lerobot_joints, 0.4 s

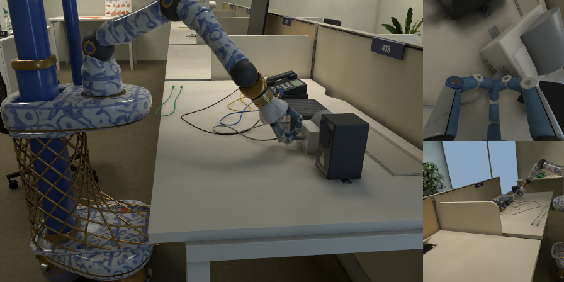R joints 25 60 -21 72 77 38 -25, 676 -347 786, 63 0 -78, 32 -91 26, 0, tips 0 -9 133, 3 3 130, -9 7 134. Torso joints 456. Base. Camera 333 -1367 1195, 9 92 -37, 100 -9 0
{"j1.pos": 24.8, "j2.pos": 60.0, "j3.pos": -21.5, "j4.pos": 72.5, "j5.pos": 76.7, "j6.pos": 37.5, "j7.pos": -24.9, "grip.pos": 0, "thumb_x.pos": 0.0, "thumb_y.pos": -8.7, "thumb_z.pos": 132.6, "index_x.pos": 3.4, "index_y.pos": 3.2, "index_z.pos": 129.7, "middle_x.pos": -8.5, "middle_y.pos": 6.6, "middle_z.pos": 133.6, "t1.pos": 456.4, "forward.pos": 0.0, "left.pos": 0.0, "turn_left.pos": 0.0}

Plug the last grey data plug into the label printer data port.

{"j1.pos": 24.4, "j2.pos": 59.9, "j3.pos": -22.1, "j4.pos": 73.2, "j5.pos": 77.9, "j6.pos": 37.9, "j7.pos": -26.1, "grip.pos": 21, "thumb_x.pos": 0.0, "thumb_y.pos": 16.9, "thumb_z.pos": 107.9, "index_x.pos": -22.5, "index_y.pos": -13.3, "index_z.pos": 96.6, "middle_x.pos": 22.5, "middle_y.pos": -12.7, "middle_z.pos": 92.3, "t1.pos": 457.4, "forward.pos": 0.4, "left.pos": -0.1, "turn_left.pos": 0.0}
